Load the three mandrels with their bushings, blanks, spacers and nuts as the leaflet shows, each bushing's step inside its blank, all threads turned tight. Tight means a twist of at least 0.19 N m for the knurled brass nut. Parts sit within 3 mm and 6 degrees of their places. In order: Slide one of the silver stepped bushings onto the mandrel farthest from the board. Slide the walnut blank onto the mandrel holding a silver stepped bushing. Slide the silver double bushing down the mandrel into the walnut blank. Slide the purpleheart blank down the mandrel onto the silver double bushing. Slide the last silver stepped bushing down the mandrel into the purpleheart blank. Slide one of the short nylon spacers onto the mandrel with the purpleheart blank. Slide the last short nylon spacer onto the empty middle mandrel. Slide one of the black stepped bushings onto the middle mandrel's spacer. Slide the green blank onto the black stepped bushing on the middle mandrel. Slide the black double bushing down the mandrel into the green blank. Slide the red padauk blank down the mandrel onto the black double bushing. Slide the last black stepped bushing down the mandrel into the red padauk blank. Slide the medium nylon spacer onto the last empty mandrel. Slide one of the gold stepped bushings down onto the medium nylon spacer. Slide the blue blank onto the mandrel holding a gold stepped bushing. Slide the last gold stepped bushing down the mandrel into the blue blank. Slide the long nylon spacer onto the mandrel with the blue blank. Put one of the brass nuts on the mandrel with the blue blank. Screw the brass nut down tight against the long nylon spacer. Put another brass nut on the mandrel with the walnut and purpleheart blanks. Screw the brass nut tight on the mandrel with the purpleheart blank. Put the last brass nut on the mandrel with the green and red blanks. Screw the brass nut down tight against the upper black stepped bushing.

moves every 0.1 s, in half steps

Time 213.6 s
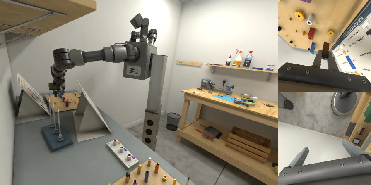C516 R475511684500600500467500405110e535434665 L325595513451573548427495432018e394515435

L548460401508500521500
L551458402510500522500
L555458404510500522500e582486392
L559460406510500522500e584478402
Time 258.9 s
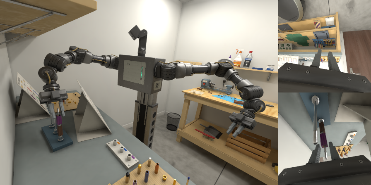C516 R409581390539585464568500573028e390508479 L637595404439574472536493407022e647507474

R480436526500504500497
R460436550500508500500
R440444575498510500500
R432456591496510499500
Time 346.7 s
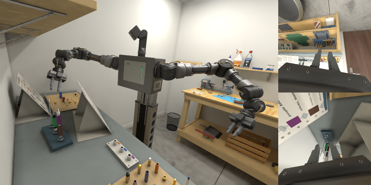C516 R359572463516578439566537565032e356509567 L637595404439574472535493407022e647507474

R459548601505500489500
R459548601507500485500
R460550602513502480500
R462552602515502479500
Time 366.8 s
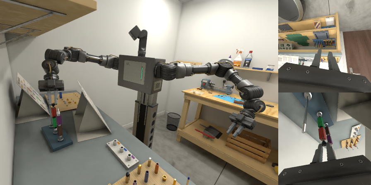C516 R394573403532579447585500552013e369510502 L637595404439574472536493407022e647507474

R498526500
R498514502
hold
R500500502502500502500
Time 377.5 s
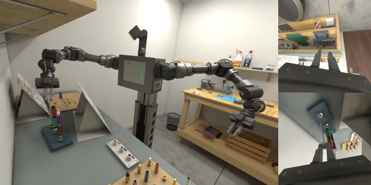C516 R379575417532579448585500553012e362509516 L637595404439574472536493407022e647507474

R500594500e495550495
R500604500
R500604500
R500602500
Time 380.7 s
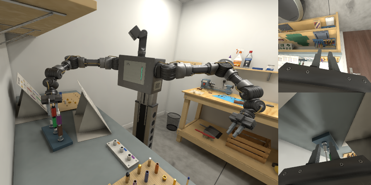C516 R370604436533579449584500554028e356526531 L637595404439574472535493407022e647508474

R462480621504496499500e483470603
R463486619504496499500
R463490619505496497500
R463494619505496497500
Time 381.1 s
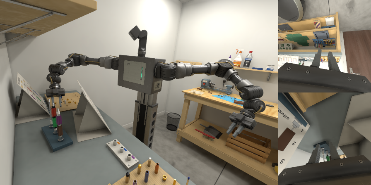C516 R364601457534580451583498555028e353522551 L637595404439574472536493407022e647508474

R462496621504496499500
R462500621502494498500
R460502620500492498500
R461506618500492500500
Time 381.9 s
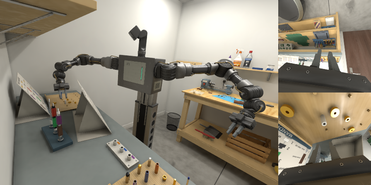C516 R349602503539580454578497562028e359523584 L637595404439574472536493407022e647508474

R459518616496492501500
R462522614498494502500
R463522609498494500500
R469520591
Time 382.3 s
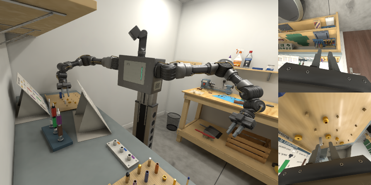C516 R341606526540579454575500566028e362524592 L637595404439574472535493407022e647508474

R476516568
R487510538
R496504516
hold
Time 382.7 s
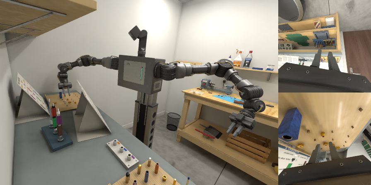C516 R337608538541579454574500567028e362525592 L637595404439574472536493407022e647508474

hold
hold
R498516500
R500530502
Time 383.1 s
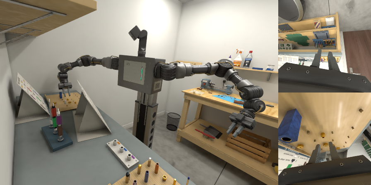C516 R337609538541579454574500567028e362525592 L637595404439574472536493407022e647508474

R500540502
R500538500
R500530500
R500522500
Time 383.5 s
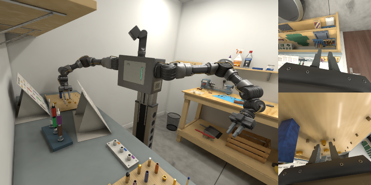C516 R337616538542579454574499567028e361527590 L637595404439574472536493407022e647508474

hold
R500504500
hold
R500500500500500500481
hold
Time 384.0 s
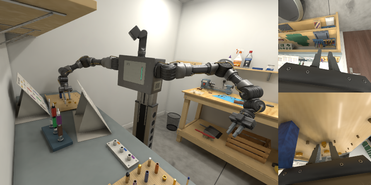C516 R337618538541579454574500567028e361528590 L637595404439574472536493407022e647508474

hold
hold
R500496500
R500480500
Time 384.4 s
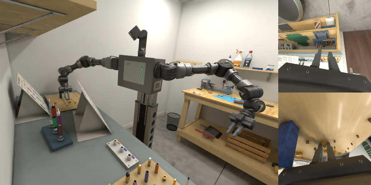C516 R337617538542579454574500567015e361528590 L637595404439574472536493407022e647508474

R501462494
R511446470
R523438442
R531438417502500502500
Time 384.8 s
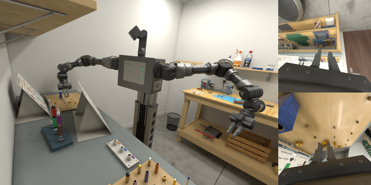C516 R340607531541579454575500567015e362525592 L637595404439574472536493407022e647508474

R534444403
R536448395502502502500e490480479
R536452393502502502500
R537454393503502503500
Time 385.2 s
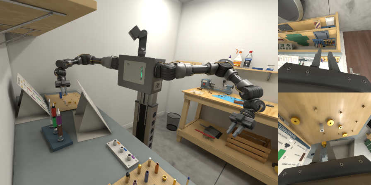C516 R347597510539581455575500566015e360522588 L637595404439574472536493407022e647507474

R537456391503502503500
R537456391502502502500
R536458393502502502500
R537458391500500502500
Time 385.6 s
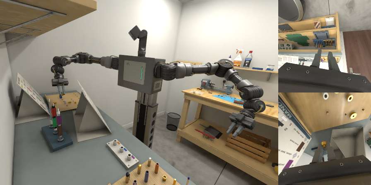C516 R354589489537582457576500565015e357519577 L637595404439574472536493407022e647507474

R539458390e485474421
R539458392500496500500
R539458392500496500500
R539458390498494498500
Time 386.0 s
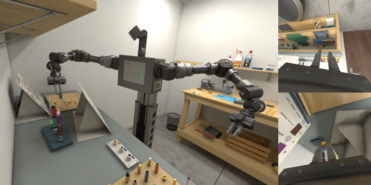C516 R361582471537582457575500566015e354514560 L637595404439574472536493407022e647508474

R539460390497494497500
R539462392497494497500
R539462392497494497500
R540464388497494497500
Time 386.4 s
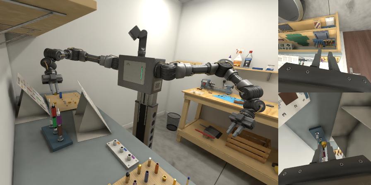C516 R369573446542580458571500570015e355510540 L637595404439574472536493407022e647507474

R540466388497494497500e527478391
R540470388497494497500e533478393
R537474391
R533484407498498500500
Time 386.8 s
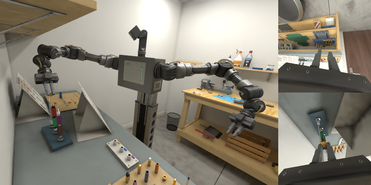C516 R377568425544579458569500573015e361506519 L637595404439574472536493407022e647507474

R526494430
R513500460
R504502482
hold
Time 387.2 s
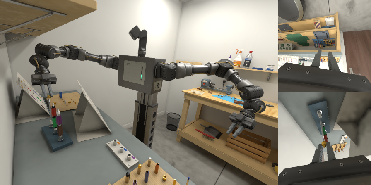C516 R380568417544579458569500573015e366506509 L637595404439574472536493407022e647508474

R500500500
hold
hold
R500502500
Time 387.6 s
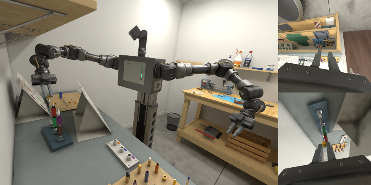C516 R380568417544579458569500573015e366506509 L637595404439574472536493407022e647508474

R500504500
R500508502
R500510500
R500510500
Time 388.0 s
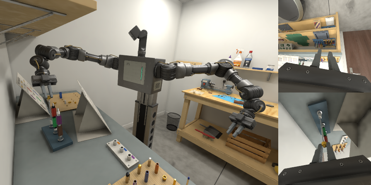C516 R380569417544579458569500573015e366507509 L637595404439574472536493407022e647508474

R500510500
R500512500
hold
hold
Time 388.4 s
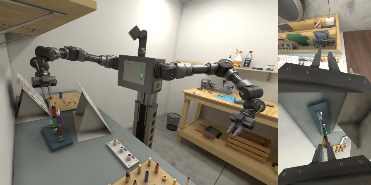C516 R380571417544579458569500573015e365508509 L637595404439574472535493407022e647508474

hold
R500522500
R500550500
R500584500
R500604498
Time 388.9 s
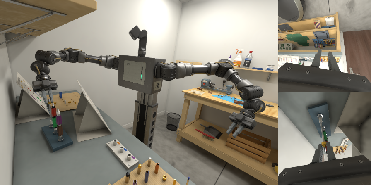C516 R380579417544579458569500573014e365513508 L637595404439574472536493407022e647508474

R500612500
R500606500
R500584500
R498556500498500500500
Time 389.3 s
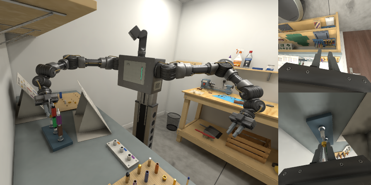C516 R380597417545579458569500573014e365526506 L637595404439574472536493407022e647508474

R500528500
R500510500500500500500
hold
hold
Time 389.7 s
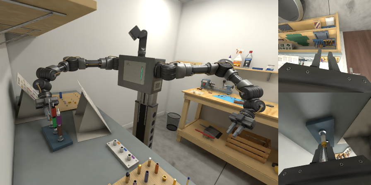C516 R380603417545579458569500573014e366528506 L637595404439574472536493407022e647508474

hold
R500502500500500500511
hold
hold
hold
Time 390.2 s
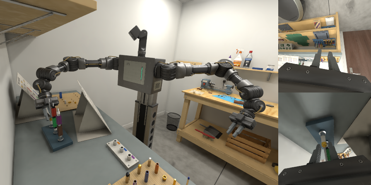C516 R380603417545579458569500573025e366528506 L637595404439574472536493407022e647508474

R498498502
R487490511
R476484523e489480522
R468480532500506500500
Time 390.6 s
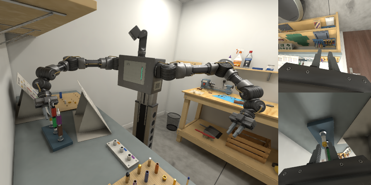C516 R378602418545579458569500573025e365527508 L637595404439574472536493407022e647507474

R464480539500512500507
R460476557498522500500
R458474579496532501500
R456476597496538501500
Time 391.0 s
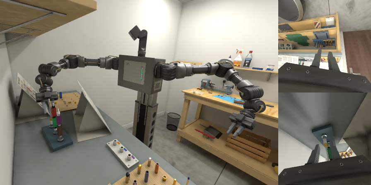C516 R370597429538579451578501563032e358525523 L637596404439574472535493407022e647507474

R456476605497540503500
R455480607497538503500e479494639
R453484606497538503500e490490635
R453486606497538503500
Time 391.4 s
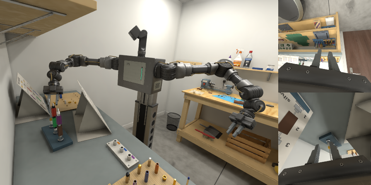C516 R361593450522578441592504540032e353524551 L637595404439574472536493407022e647508474

R451488608497538503500
R451490608497540505500
R449492607497540503500
R450492603495540503500
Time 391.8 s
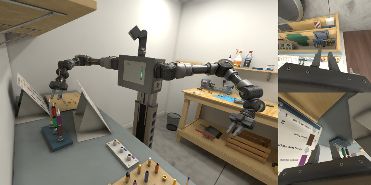C516 R352591471502577436599508513032e356524576 L637595404439574472536493407022e647508474

R451494600493538503500
R453496598494540501500
R452498596494540501500
R452498596494540499500
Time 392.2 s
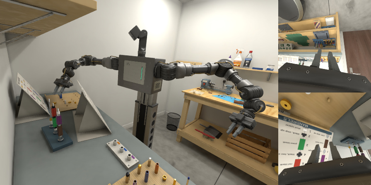C516 R342590491484574435599509486032e364525596 L637595404439574472536493407022e647508474

R454500594494540499500
R452500594492540498500
R454504594492540498500
R451508598495540497500e547500562
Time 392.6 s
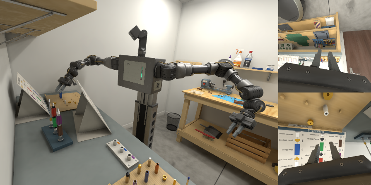C516 R333590509468571438591507460032e373524610 L637595404439574472536493407022e647508474

R451510600495540497500e549502556
R446514603495538497500e544500551
R445518606495536497500e546498543
R447528607495532497500
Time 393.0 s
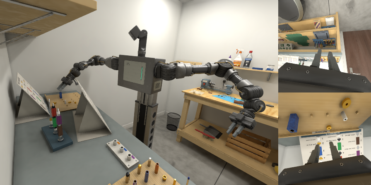C516 R323592529454570446578502437032e382524620 L637595404439574472536493407022e647507474

R451532600496528499500
R459536583498520500500
R470532559498512500500
R482522533
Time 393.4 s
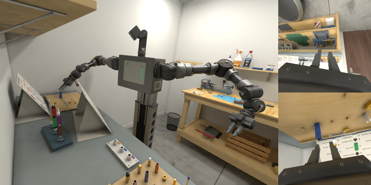C516 R315599546447569451568500427032e386523624 L637595404439574472536493407022e647508474

R492510517500504500500
hold
hold
hold
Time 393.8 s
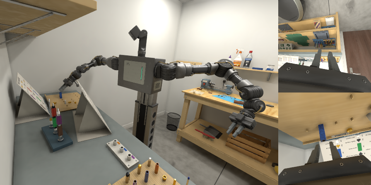C516 R314600548447569452567500426032e387523625 L637595404439574472536493407022e647508474

hold
R500524500
R500546500
R498550500
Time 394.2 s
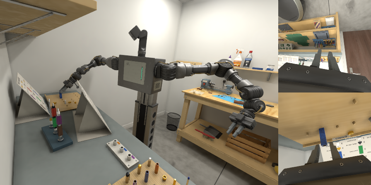C516 R314605548447570452567500426032e385524623 L637595404439574472536493407022e647508474

R498536500
R500518500
R502506500
hold
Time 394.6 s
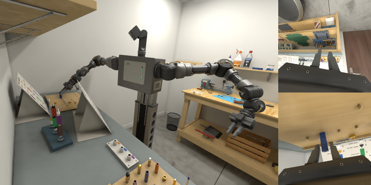C516 R313609548447569452567500426032e383524622 L637595404439574472536493407022e647507474

R500500500500500500481
hold
hold
hold
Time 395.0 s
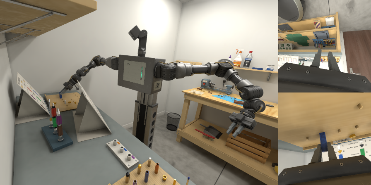C516 R313609548447569452567500426019e383524621 L637595404439574472536493407022e647507474

hold
hold
R500498500
R500484498500498500500
R503468495500496500500e515502514
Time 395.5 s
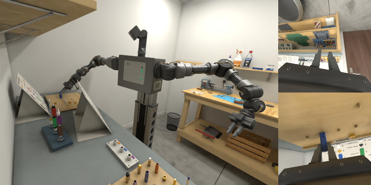C516 R313607548447569451568500426018e384524622 L637595404439574472536493407022e647508474

R512454476500488500500
R521448453500480500500
R533444427500472500500
R541442409500466500500
